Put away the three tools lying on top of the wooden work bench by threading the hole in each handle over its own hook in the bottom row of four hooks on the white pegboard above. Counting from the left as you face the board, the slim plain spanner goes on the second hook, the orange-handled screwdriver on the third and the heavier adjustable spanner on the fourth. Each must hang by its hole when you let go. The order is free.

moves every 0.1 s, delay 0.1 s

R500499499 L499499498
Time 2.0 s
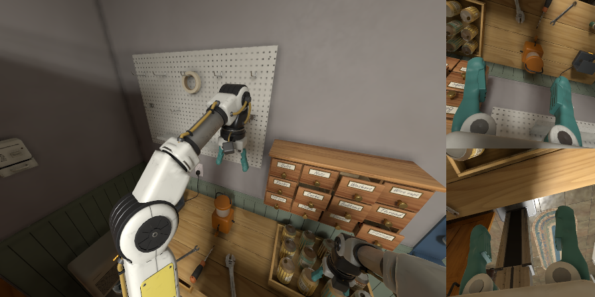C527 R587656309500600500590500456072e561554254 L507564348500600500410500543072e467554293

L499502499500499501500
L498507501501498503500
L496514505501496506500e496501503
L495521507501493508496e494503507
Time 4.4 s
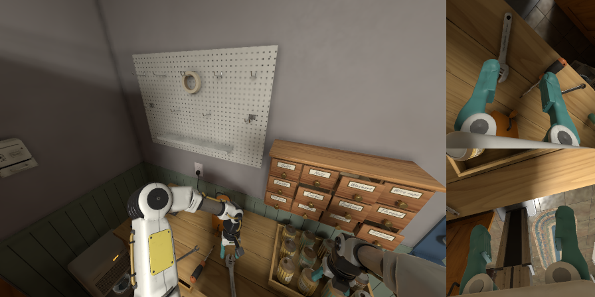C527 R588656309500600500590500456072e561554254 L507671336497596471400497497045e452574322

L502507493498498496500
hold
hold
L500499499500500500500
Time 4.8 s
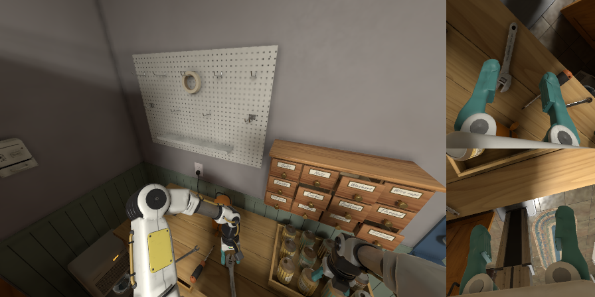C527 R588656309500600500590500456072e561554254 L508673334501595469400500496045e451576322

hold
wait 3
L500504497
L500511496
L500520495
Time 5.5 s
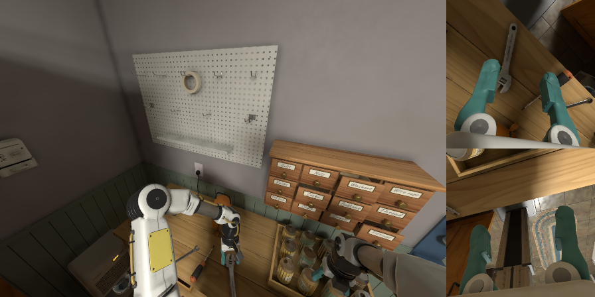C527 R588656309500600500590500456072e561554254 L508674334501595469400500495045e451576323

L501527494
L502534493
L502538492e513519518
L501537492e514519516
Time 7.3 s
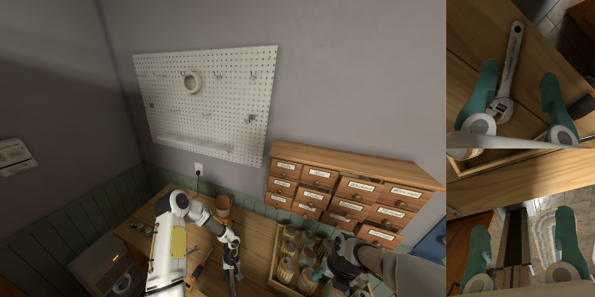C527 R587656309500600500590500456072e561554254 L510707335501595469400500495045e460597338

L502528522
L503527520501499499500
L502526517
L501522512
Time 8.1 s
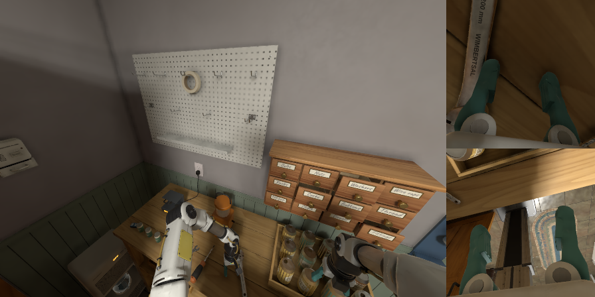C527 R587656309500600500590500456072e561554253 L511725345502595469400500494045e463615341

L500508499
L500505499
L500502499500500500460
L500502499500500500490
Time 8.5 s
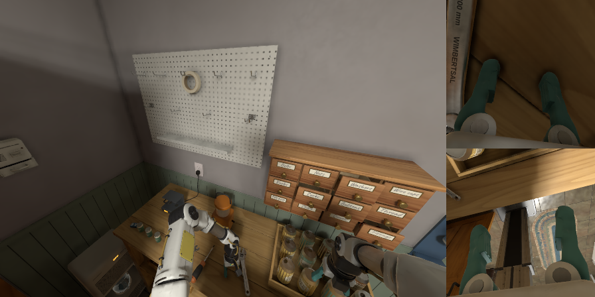C527 R587656309500600500590500456072e561554254 L511727345502595469400500494045e465616342

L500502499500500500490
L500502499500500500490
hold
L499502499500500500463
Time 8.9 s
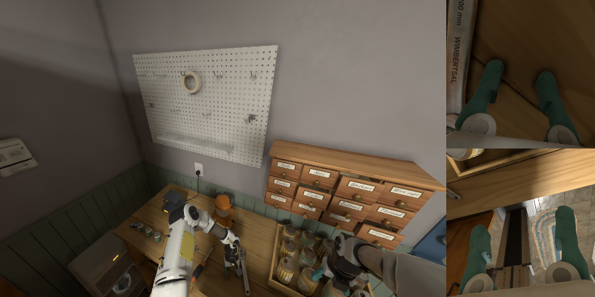C527 R587656309500600500590500456072e561554254 L511727345502595469400500494037e465616342

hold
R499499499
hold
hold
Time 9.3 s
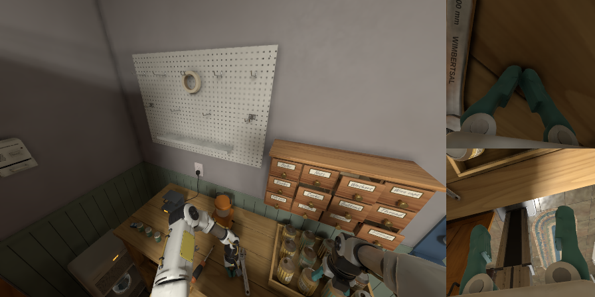C527 R587656309500600500590500456072e561554253 L511728345502595469400500494000e465617342

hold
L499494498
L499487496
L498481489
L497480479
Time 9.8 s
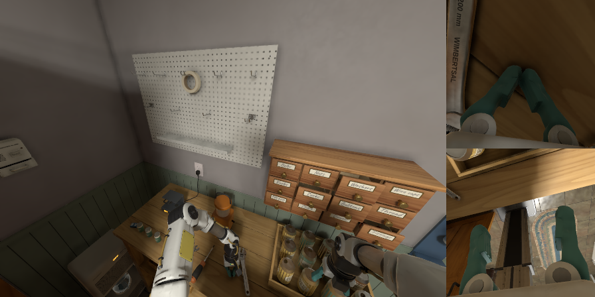C527 R587656309500600500590500456072e561554253 L511724344502595469400500494000e464612341

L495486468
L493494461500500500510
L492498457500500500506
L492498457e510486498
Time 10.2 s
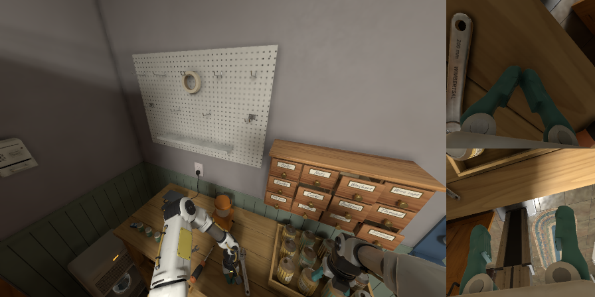C527 R587656309500600500590500456072e561554254 L509720333502595470400500494000e463606340

L493498457e514486499
L493498457499500500497e522487498
L493498456e530487497
L493498457500500500500e540486494
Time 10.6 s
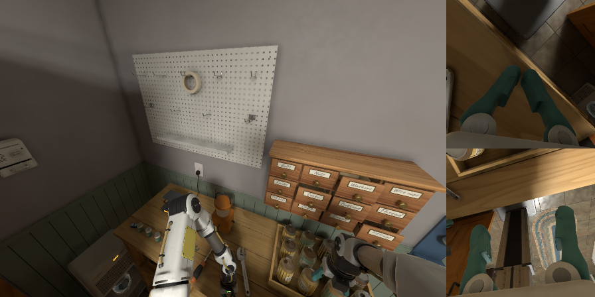C527 R587656309500600500590500456072e561554254 L505720314502595469400500494002e473599339

L493498462e547487491
L493498464e537494492
L493498464499500501504
L492499460
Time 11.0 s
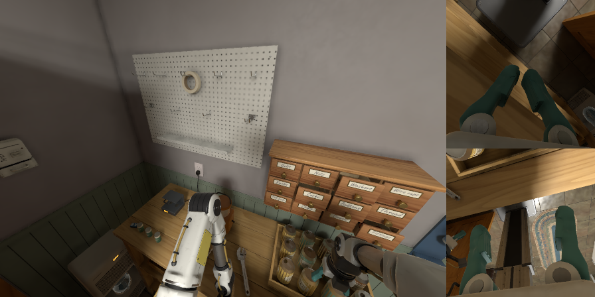C527 R587656309500600500590500456072e561554254 L502719301502595470400500494004e486596337

L492499459
L493498463
L497498477
L500499491500500499500
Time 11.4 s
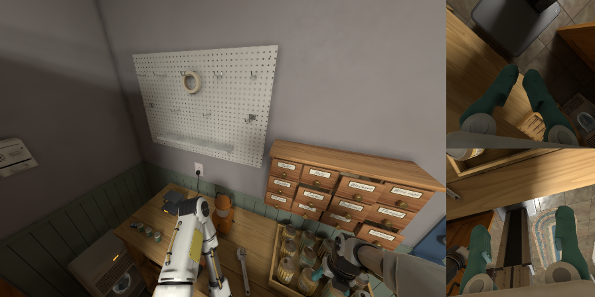C527 R588656309500600500590500456072e562554254 L500719285501595469400500494006e474607341

hold
hold
hold
L501498504500500500503
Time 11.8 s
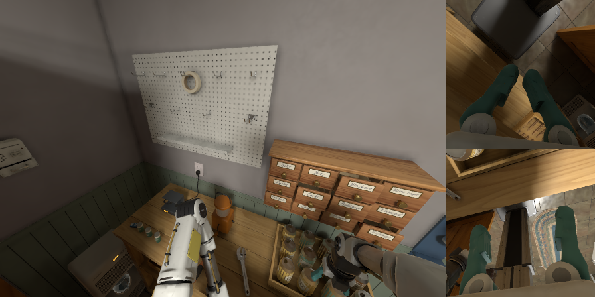C527 R587656309500600500590500456072e561554254 L499718283502595469400500494006e472609342

L505496510500500500508
L510494518e516477495
L513492524500500501516
L517489532e532463485
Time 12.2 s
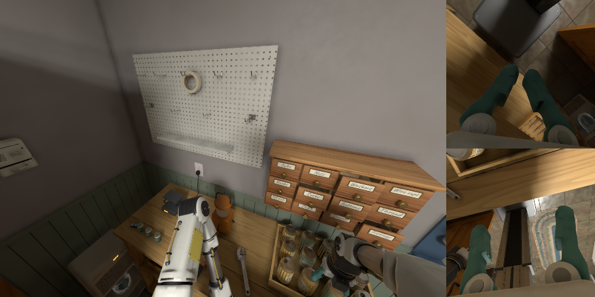C527 R587656309500600500590500456072e561554254 L502717288502595469400500494007e479600339

L521488538501500500516e512472488
L524487543e481489498
L523488543500500500507
L522488545
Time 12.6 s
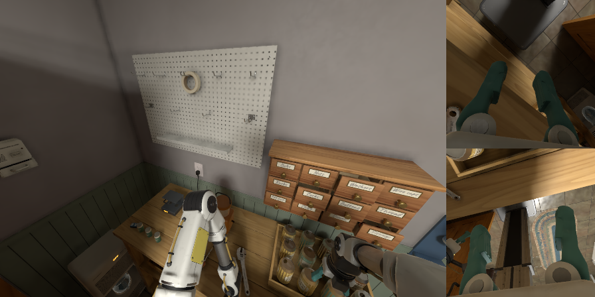C527 R587656309500600500590500456072e561554254 L511712304501595470400500494034e476594338

L523490547500500500505
L524492547
L524494544
L521495539
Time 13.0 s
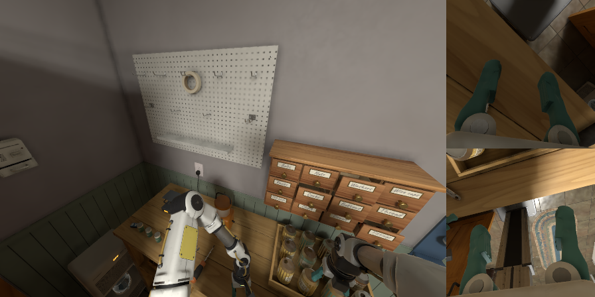C527 R587656309500600500590500456072e562554254 L520709321501595469400499494042e470598339

L518496533500500499504
L512497523
L508497516
L504498508
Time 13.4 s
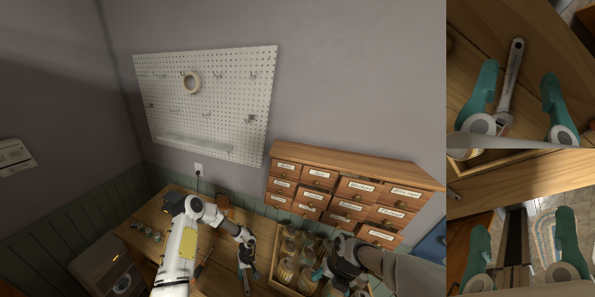C527 R587656309500600500590500456072e561554254 L527707335502595469400500494046e470604340

hold
L500500499
hold
hold
L499503503
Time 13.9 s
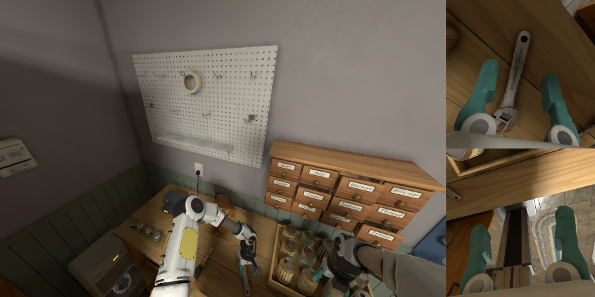C527 R587656309500600500590500456072e561554254 L529707338502595469400500494046e471604341

L499507508
L498513514e505511502
L497517519e506514502
L497520523e505521503
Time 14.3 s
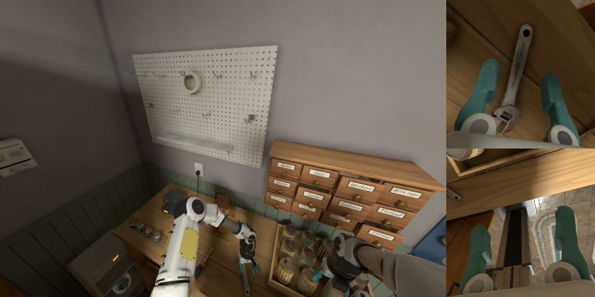C527 R587656309500600500590500456072e561554254 L528710341502595469400500494046e472607341

L497521524e505525503
L497521520e505524502
L497520516
L498516510
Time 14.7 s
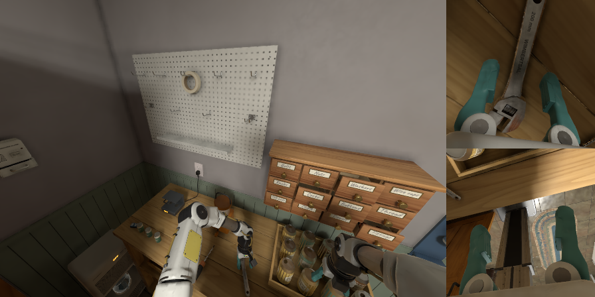C527 R587656309500600500590500456072e561554254 L527720351502595468400500494046e474618342

L499514505
L500511501
L500510500
L500509499
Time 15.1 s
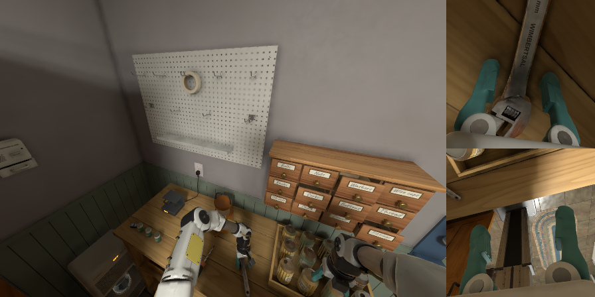C527 R587656309500600500590500456072e561554254 L527726353502595469400500494046e475623342

L500508499
hold
L500504499501500500490
L500504499500500500490
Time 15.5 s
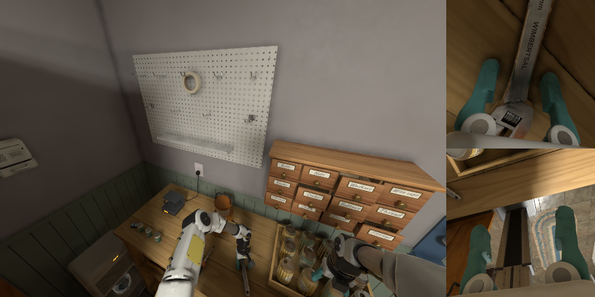C527 R587656309500600500590500456072e562554254 L527728354502595469400500494046e476625342

L500504499500500500490
hold
L500504498500500500490
L499504498500500500490
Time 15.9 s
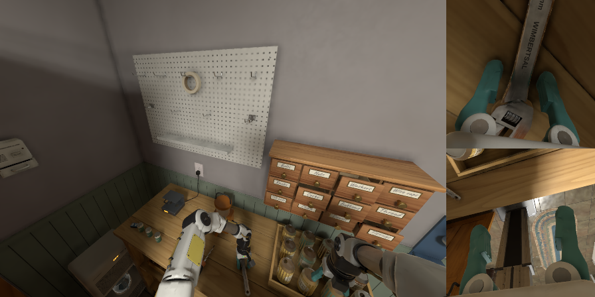C527 R588656309500600500590500456072e562554255 L527728354502595469400500494037e476625342

L499504498500500500490
L499504498500500500469
hold
hold
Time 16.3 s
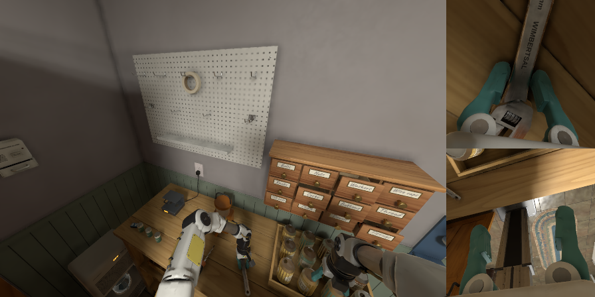C527 R588656309500600500590500456072e562554255 L527728354502595469400500494022e476625342

hold
L500499499
hold
hold
hold
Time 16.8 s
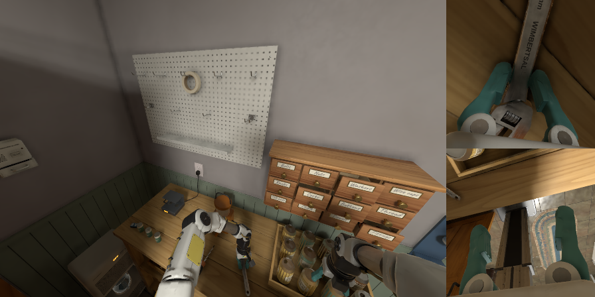C527 R587656309500600500590500456072e561554254 L527728354502595469400500494021e476624342

hold
L500494499
L500487499
L499476499
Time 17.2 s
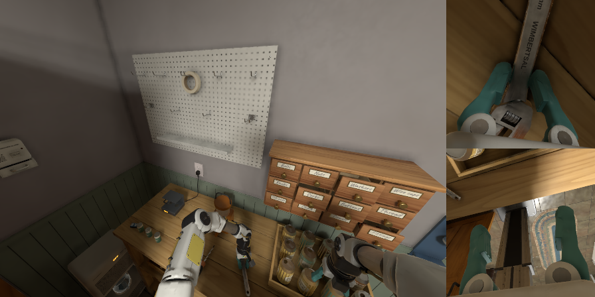C527 R587656309500600500590500456072e561554254 L527726354502595469400500494021e475624342

L499466500501500500500
L498459500504500500500
L495457499509499500500
L492461500517498498500
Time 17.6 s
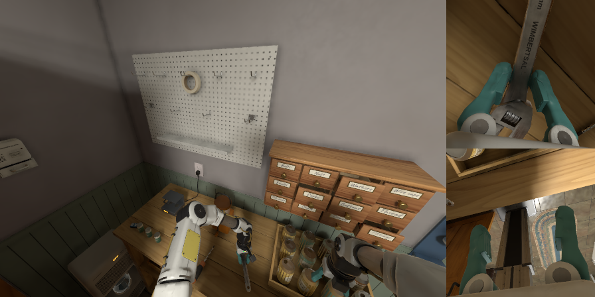C527 R587656309500600500590500456072e561554253 L526711354502597476400501494021e470609341

L490466501523498497500e498441484
L493465501525498493500e505438477
L497461502524498490500
L503456503519496485500
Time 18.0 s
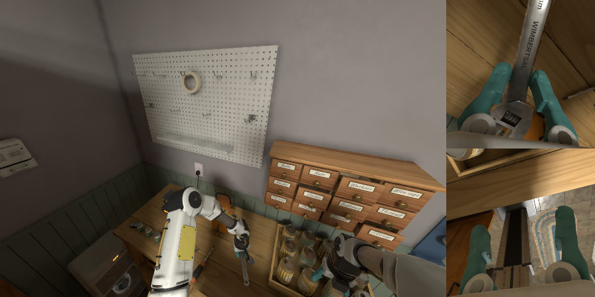C527 R587656309500600500590500456072e561554253 L523698355510599506401511492021e470590335

L508455504514494481500
L510456505509493479500e497465469
L510458504505491479500e484477476
L509459504501490479500
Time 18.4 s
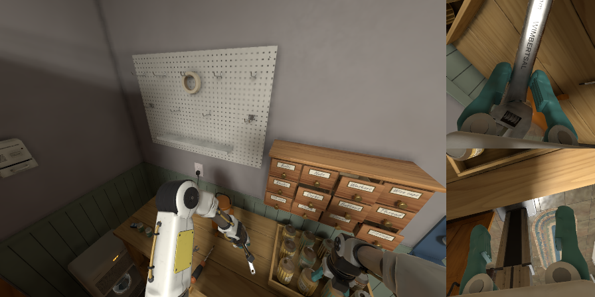C527 R587656309500600500590500456072e561554254 L526680357534591525408537488021e471570322

L508457505499488478500
L507453507499486477500
L507449509498485476500
L506445510498485476500
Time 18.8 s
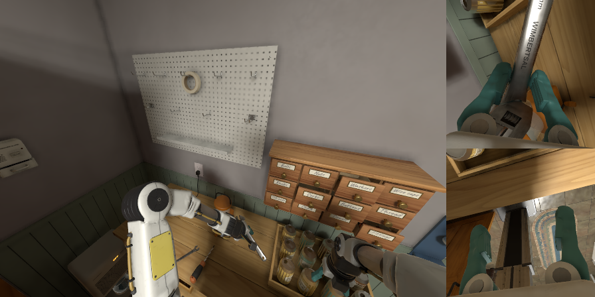C527 R587656309500600500590500456072e562554254 L530660359556576533430565470021e450568314

L506443509498484476500
L504442510498484476500
L503441511497484475500e454532492
L501439511497484475500e459536495
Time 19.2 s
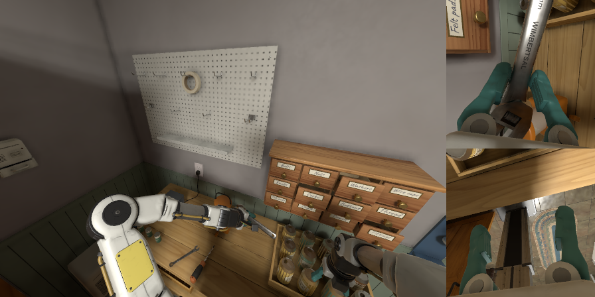C527 R587656309500600500590500456072e561554254 L532641362569560542457579457021e437572310

L500438511497484475500
L499438511497485475500
L499438510497485475500
L498438510496485475500
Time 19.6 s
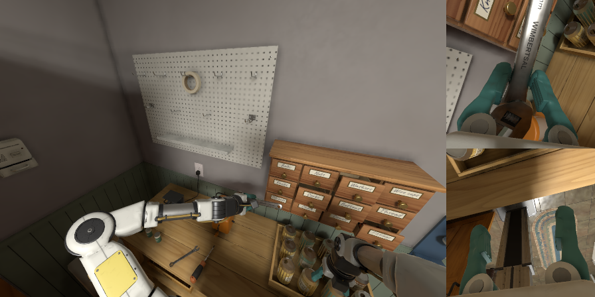C527 R588656309500600500590500456072e562554254 L533614367575535556501585447021e422588308

L497438509496486475500
L497439509496487475500
L496439508496487475500
L496440509496487474500
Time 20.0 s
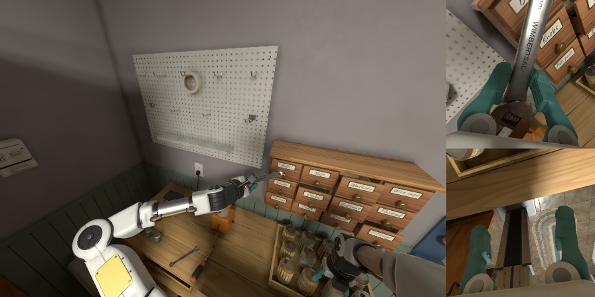C527 R588656309500600500590500456072e562554254 L531589371571514569539573445021e421597313

L497442509496488474500
L497443510495489474500
L497445511494489475500
L498448515492490476500
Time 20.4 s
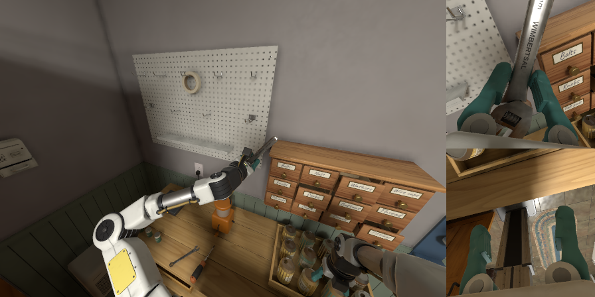C527 R587656309500600500590500456072e562554254 L530569375562498578567552448021e425599319

L499453518491490476500
L499460523489491479500
L498468526488492482500
L498477525488494486500
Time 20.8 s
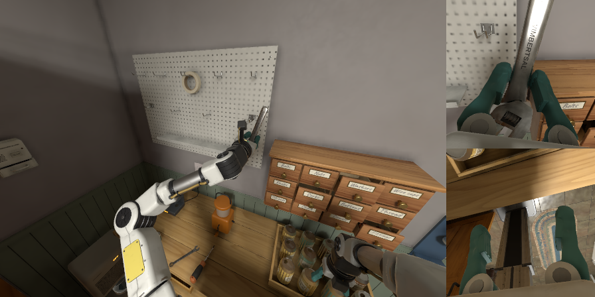C527 R587656309500600500590500456072e561554254 L529551384549493587586520453021e435595326

L498485522489495490500
L498490516492497493500
L499493510495498496500
L500496504498499498500
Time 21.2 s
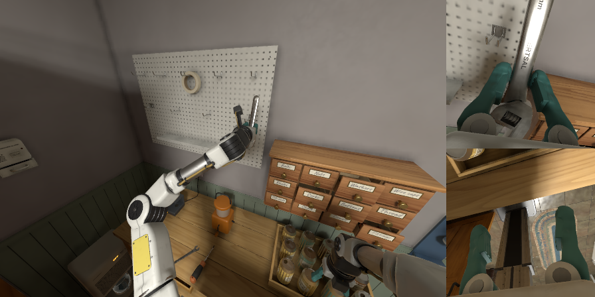C527 R587656309500600500590500456072e561554254 L528545394543500590590500457021e444590329

L500498500
hold
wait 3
L501498497
hold
